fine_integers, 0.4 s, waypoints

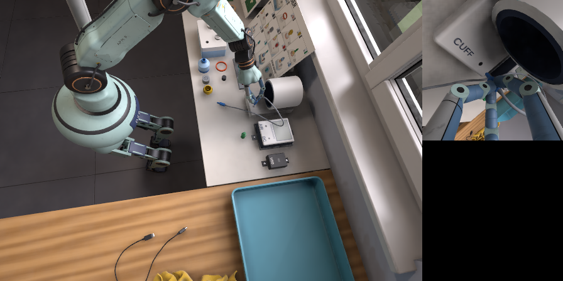R 558 57 96, 36 -50 -79, 48 -63 61, 1, tips 0 -2 143, 12 4 146, -11 3 146. Base. Camera 352 -428 913, 2 33 -94, 100 2 3
55761,5670,9582,23696,7949,2587,141,0,-239,14301,1159,380,14596,-1115,297,14602,0,0,0

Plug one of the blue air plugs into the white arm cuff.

55728,5574,8884,23675,7925,2607,0,0,355,13920,-523,-350,13617,634,-372,13567,-4,2,0
